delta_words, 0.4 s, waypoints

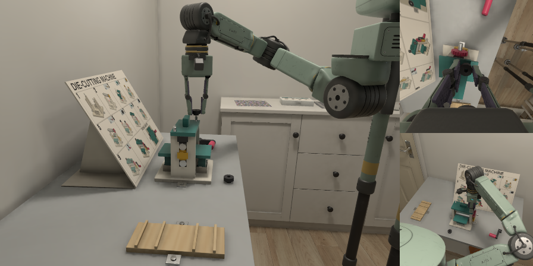R -8 159 811, 1 100 0, 100 -1 9, 25. Base. Camera 1118, 0 28 96, 100 -2 0

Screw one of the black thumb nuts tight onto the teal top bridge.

R down 8 close 8 B500500500
